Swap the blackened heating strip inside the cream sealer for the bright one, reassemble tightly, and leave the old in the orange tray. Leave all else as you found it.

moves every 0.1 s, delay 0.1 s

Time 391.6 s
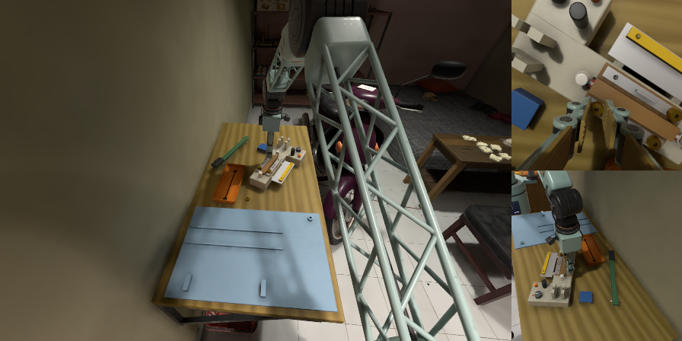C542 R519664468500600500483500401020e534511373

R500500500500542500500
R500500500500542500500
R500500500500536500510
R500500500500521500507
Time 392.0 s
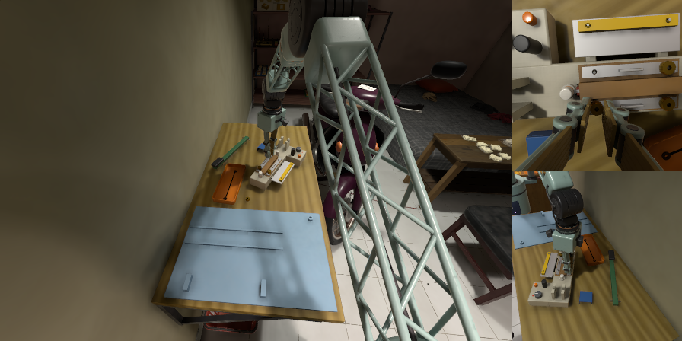C542 R519664468500600500429500429020e534511373

hold
hold
hold
hold
R500500500500483500500
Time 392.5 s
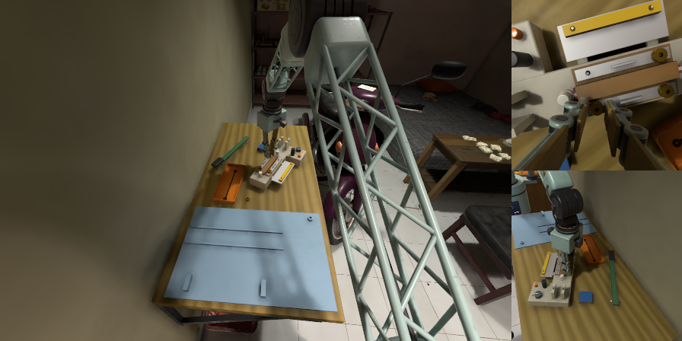C542 R519664468500600500422500438027e534511373

R500500500500465500500
R500500500500458500500
R500500500500458500500
R500500500500458500500
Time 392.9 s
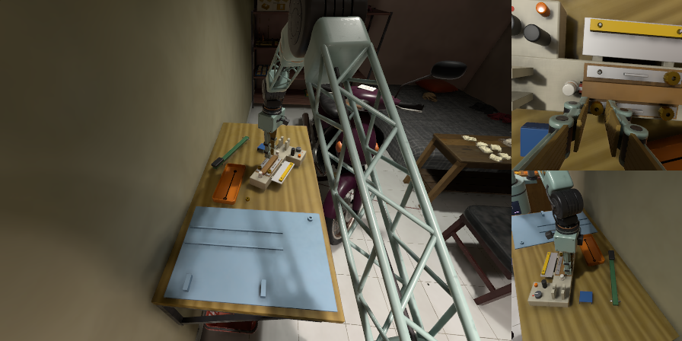C542 R519664468500600500453500412027e534511373

R500500500500459500500
R500500500500459500500
R500500500500458500500
R500500500500458500500
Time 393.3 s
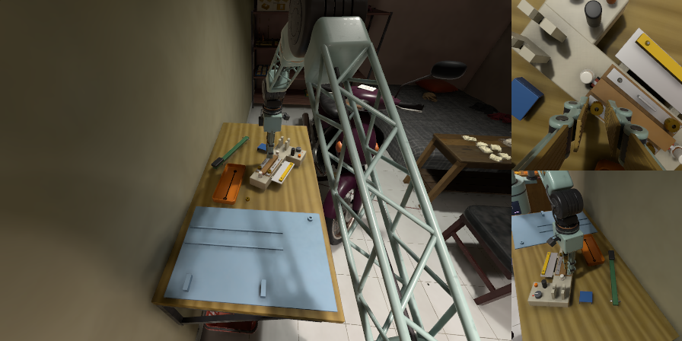C542 R519664468500600500513500401027e534511373

R500500500500459500500
R500500500500459500500
R500500500500458500500
R500500500500458500500
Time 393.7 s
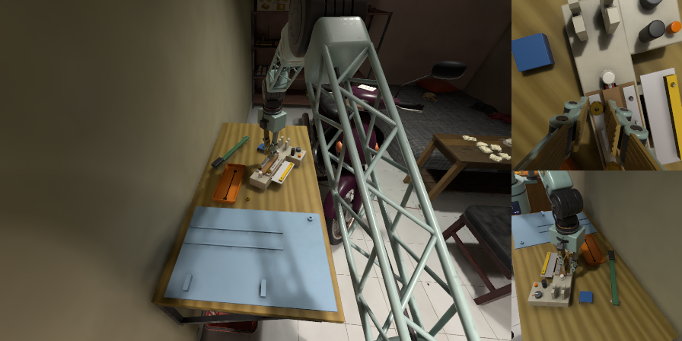C542 R519664468500600500568500427027e534511373

R500500500500459500500
R500500500500459500500
R500500500500459500500
R500500500500458500500
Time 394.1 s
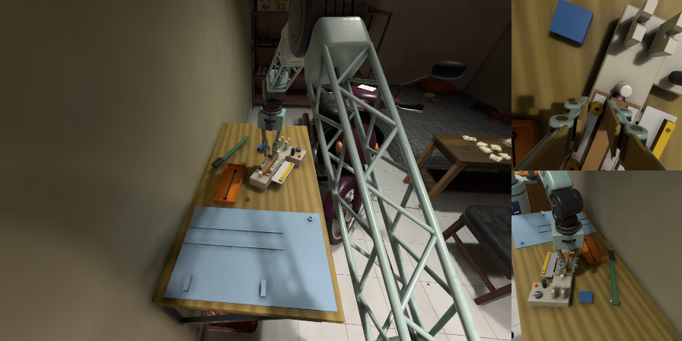C542 R519664468500600500598500481027e534511373

R500500500500458500500
R500500500500459500500
R500500500500459500500
R500500500500459500500
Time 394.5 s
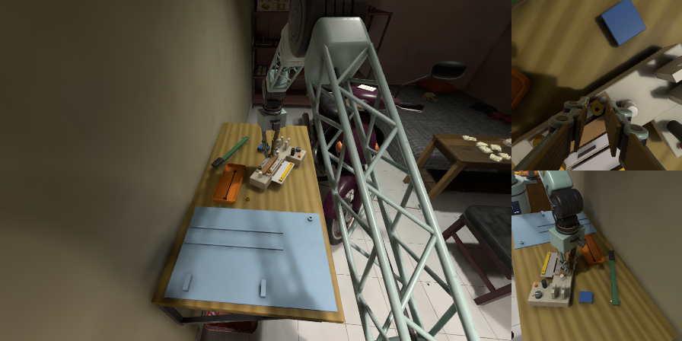C542 R519664468500600500591500542027e534511373

R500500500501458500500
R500500500501458500500
R500500500500459500500
R500500500500459500500
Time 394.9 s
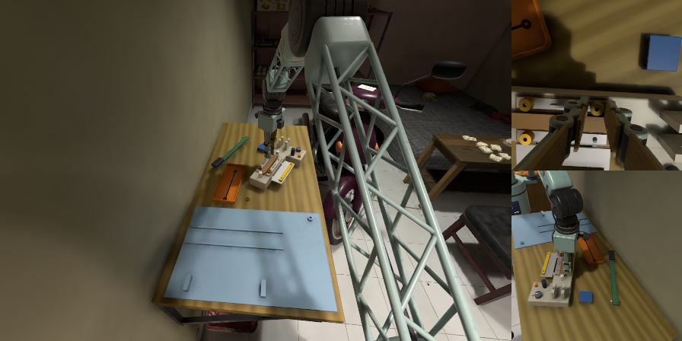C542 R519664468500600500549500587027e534511373

R500500500500458500500
R501499500500458500500
R500500500500458500500
R500501500500459500500
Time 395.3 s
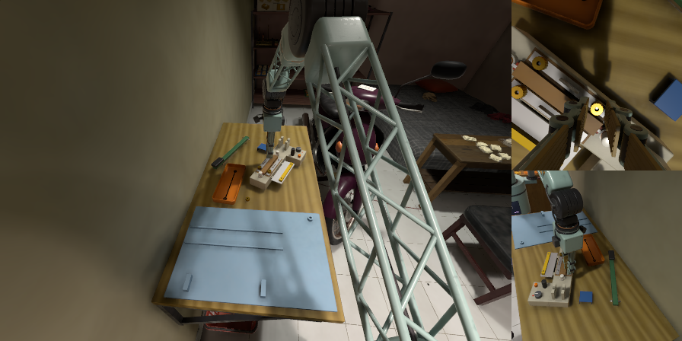C542 R519664468500600500489500599027e534511373

R500500500500459500500
R500500500500459500500
R500500500501459500500
R500500500501458500500
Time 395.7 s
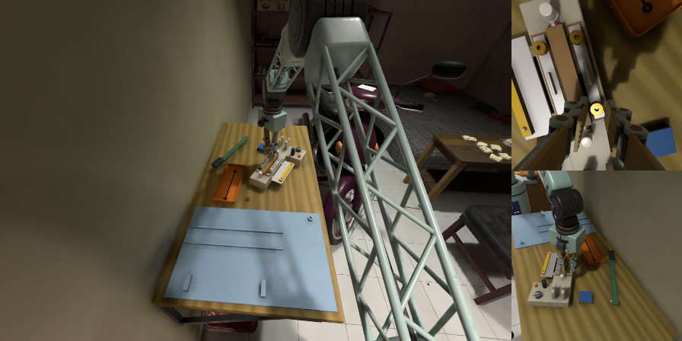C542 R519664468500600500434500575027e534511373

R500500500500466500484
R500500500500483500500
hold
R500500500500500500500
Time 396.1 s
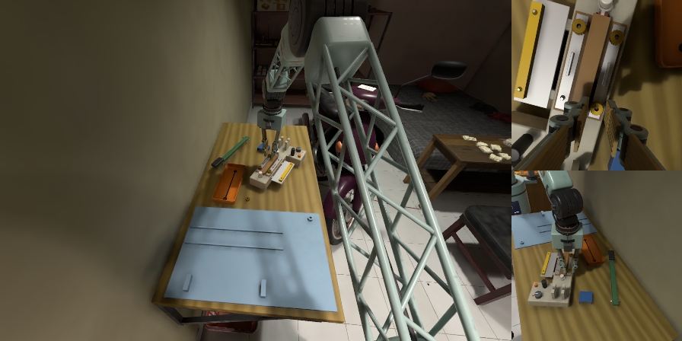C542 R519664468500600500407500537026e534511373

hold
hold
R500500500500508500500
R500500500500524500500
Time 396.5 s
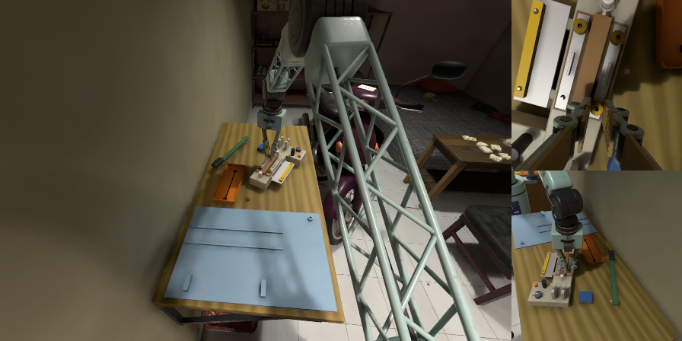C542 R519664468500600500407500536020e534511373

R500500500500537500500
R500500500500541500500
R500500500500542500500
R500500500500542500500
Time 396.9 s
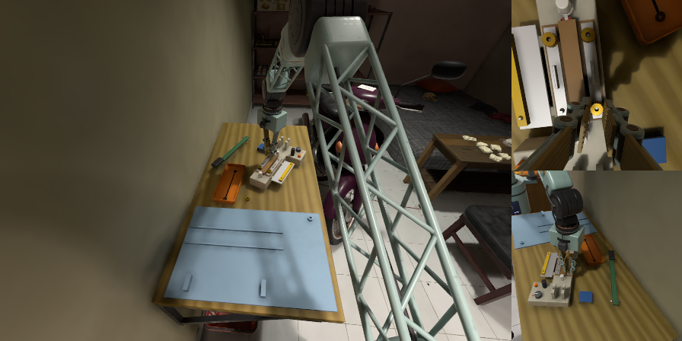C542 R519664468500600500434500575020e534511373

R500500500500541500500
R500500500500541500500
R500500500500542500500
R500500500500542500500
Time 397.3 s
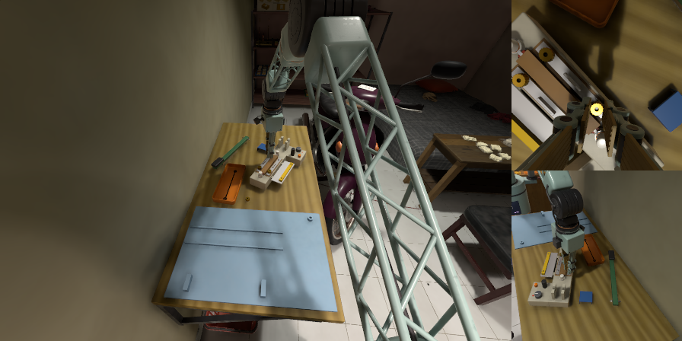C542 R519664468500600500490500599020e534511373

R500500500500541500500
R500500500500541500500
R500500500500542501500
R500500500500542501500
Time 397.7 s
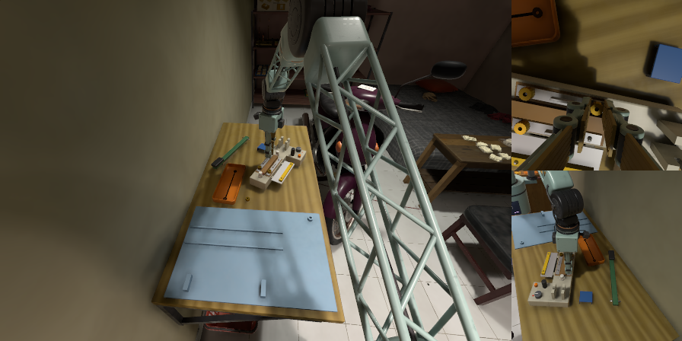C542 R519664468500600500550500587020e534511373

R500500500500541500500
R500500500499541500500
R500500500499542500500
R500500500500542500500
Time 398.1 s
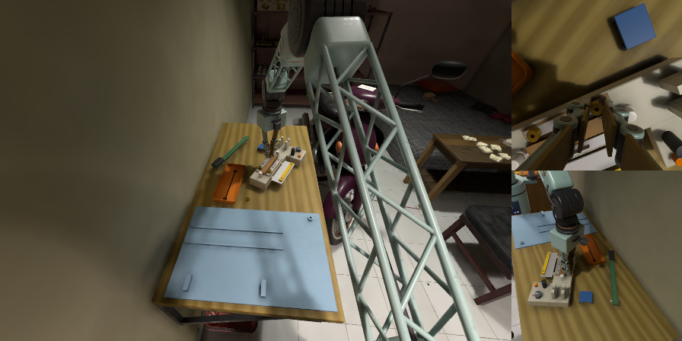C542 R519664468500600500591500542020e534511373

R500500500501541500500
R500500500500541500500
R500500500500542501500
R500500500500542501500
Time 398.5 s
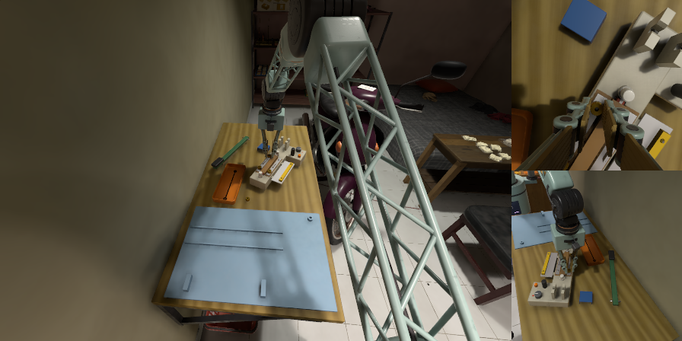C542 R519664468501600500598500481020e534511373

R500500500500541500500
R500500500500541500500
R500500500500542500500
R500500500500542500500
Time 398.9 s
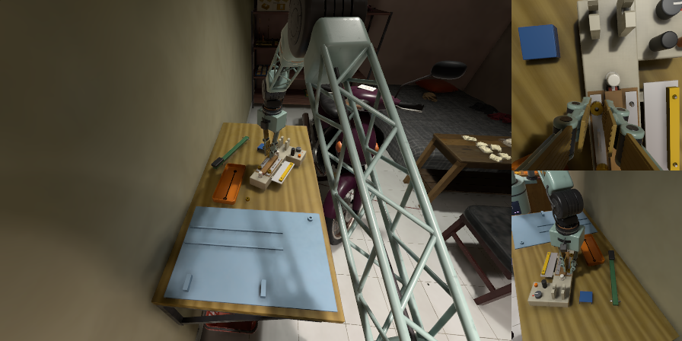C542 R519664468500600500569500427020e534511373

R500500500500541500500
R500500500500541500500
R500500500500542500500
R500500500500542500500
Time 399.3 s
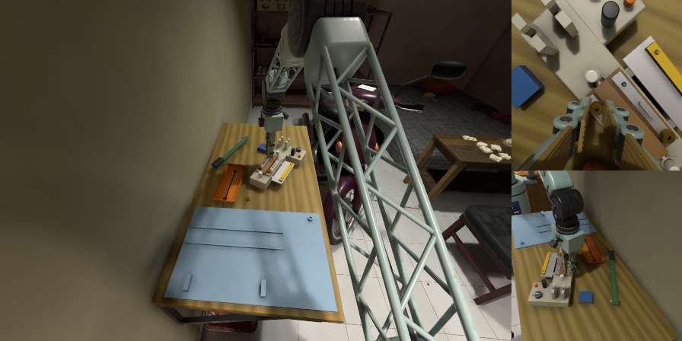C542 R519664468500600500513500401019e534511373

R500500500500541500500
R500500500500541500500
R500500500500542500500
R500500500500541500510
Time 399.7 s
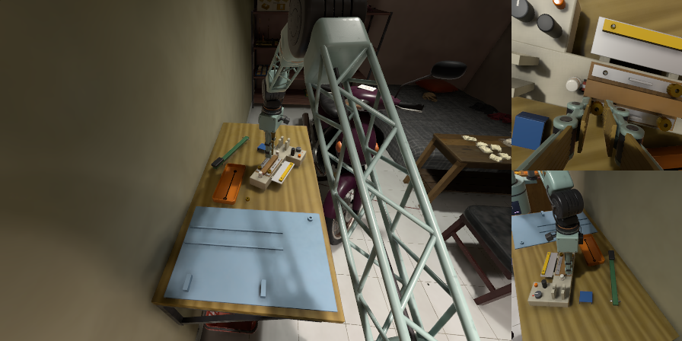C542 R519664468500600500453500412019e534511373

R500500500500527500507
R500500500500511500500
hold
R500500500500499500500
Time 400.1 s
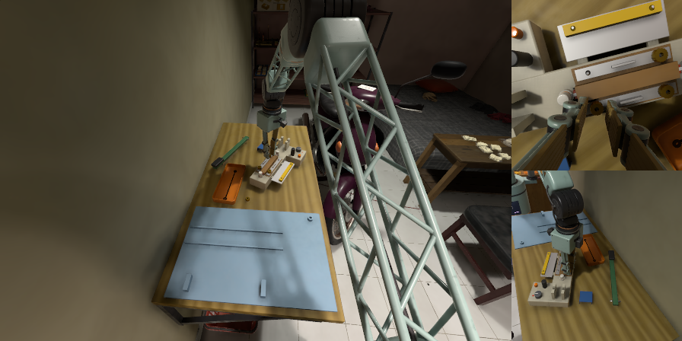C542 R519664468500600500422500438029e534511373

R500500500500486500500
R500500500500470500500
R500499500500461500500
R500499500500459500500
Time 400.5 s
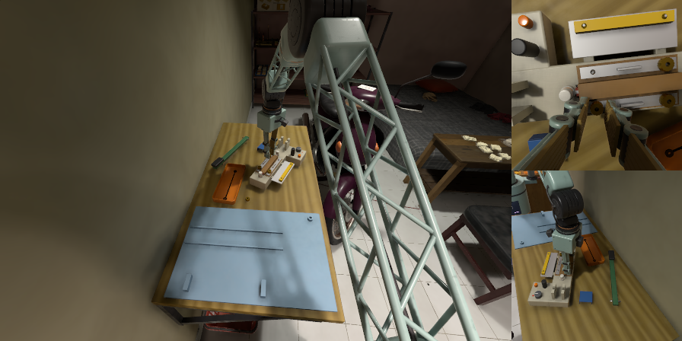C542 R519664468500600500436500423027e534511373

R500500500500459500500
R500501500500460500500
R500500500500460500500
R500500500500460500500
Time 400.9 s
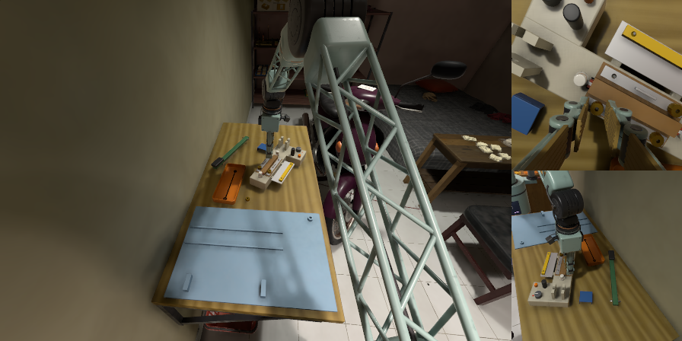C542 R519664468500600500492500400027e534511373

R500500500500460500500
R500500500500460500500
R500500500500460500500
R500500500500460500500
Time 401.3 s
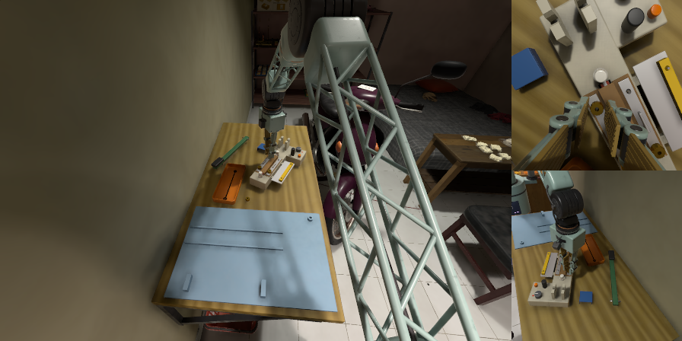C542 R519664468500600500550500413027e534511373

R500500500500460500500
R500500499500460500500
R500500500500460500500
R500500500500459500500
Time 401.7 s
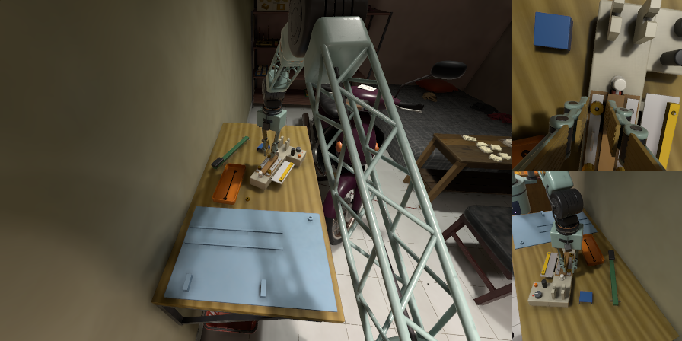C542 R519664468500600500590500457027e534511373

R500500500500460500500
R500500500500460500500
R500500500500460500500
R501500500500459500500
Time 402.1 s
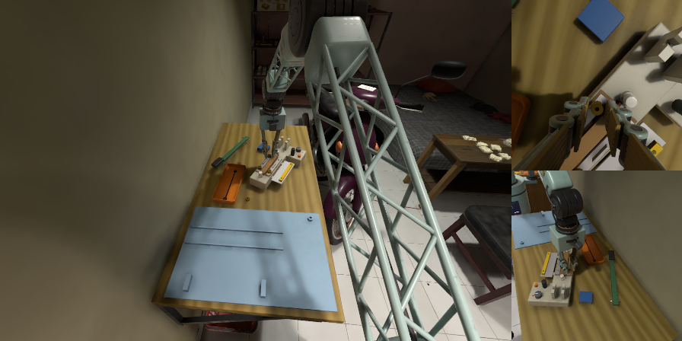C542 R519664468500600500599500516027e534511373

R501500500500460500500
R500500500500460500500
R500500500500460500500
R500499500500460500500
